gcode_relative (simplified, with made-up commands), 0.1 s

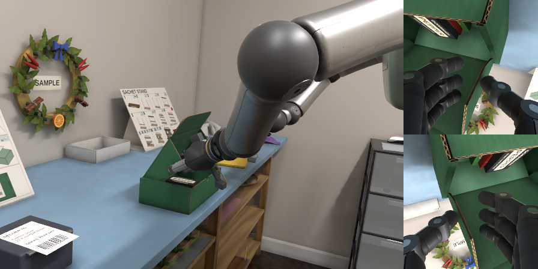R 596 -106 127, 77 41 -49, -34 91 23, 23, tips 0 -24 145, 23 17 147, 0 17 147, -23 17 147. L 592 113 126, 78 -39 -49, 32 92 -22, 20, tips 0 21 145, 23 -17 147, 0 -17 147, -23 -18 147. Base. Camera 178 953 391, 38 -91 -18, -91 -40 8

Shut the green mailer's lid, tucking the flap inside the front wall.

T1 G91 G1 X-9.5 Y-6.6 Z5.9 A0.0 B0.0 C0.0 S26.8
T1 M100 (thumb) 0.0 1.3 0.1
T2 G91 G1 X-9.6 Y6.4 Z6.3 A0.0 B0.0 C0.0 S23.0
